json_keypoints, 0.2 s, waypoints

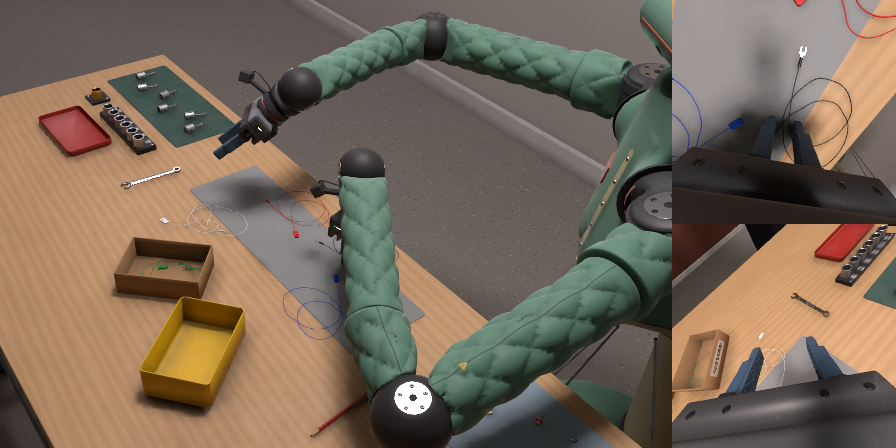R 935 58 985, 74 26 -63, 23 -96 -12, 60. L 620 188 864, 5 -2 -100, -42 -91 0, 23. Camera 385 1342 1857, 18 -77 -61, -97 -25 3
{"right": {"points": [847.1, 26.7, 1060.6, 926.0, 96.1, 990.1, 944.7, 19.0, 980.4]}, "left": {"points": [614.2, 190.3, 984.3, 610.6, 168.0, 864.5, 628.9, 207.4, 864.5]}}

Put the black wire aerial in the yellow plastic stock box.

{"right": {"points": [847.1, 26.7, 1060.8, 926.0, 96.1, 990.3, 944.7, 18.9, 980.6]}, "left": {"points": [614.2, 189.5, 982.7, 611.0, 167.9, 862.9, 628.6, 205.5, 862.9]}}
